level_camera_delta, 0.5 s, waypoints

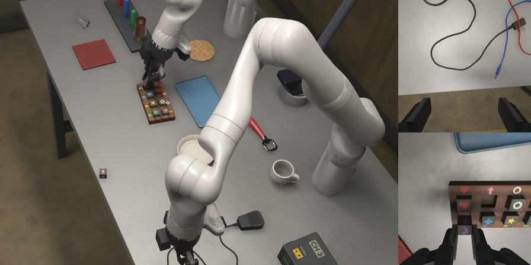R 4 1257 1186, -25 96 -9, 31 -1 -95, 19. L 98 1168 566, 0 100 0, 36 0 -93, 85. Camera 2173, 10 78 62, 99 -12 0

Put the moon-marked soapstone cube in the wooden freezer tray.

R500512500500500500490
